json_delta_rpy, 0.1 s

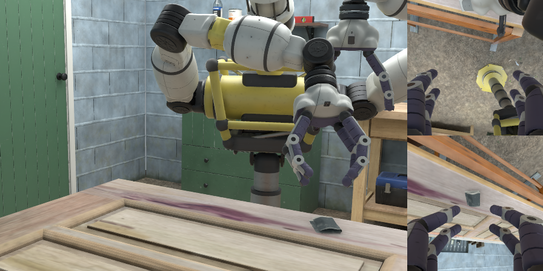R 804 175 921, 56 8 -82, -13 99 0, 80, tips 30 -52 234, 29 53 234, -29 53 234, -29 -53 234. L 485 250 1073, 0 0 -100, -16 -99 0, 202, tips 29 117 235, 29 -117 235, -29 -117 235, -29 117 235. Camera 1996 67 1210, -97 -16 -17, -17 99 2

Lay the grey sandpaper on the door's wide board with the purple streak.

{"right": {"position": {"x": -5.2, "y": -0.7, "z": 3.6}, "grip": 0.43}}
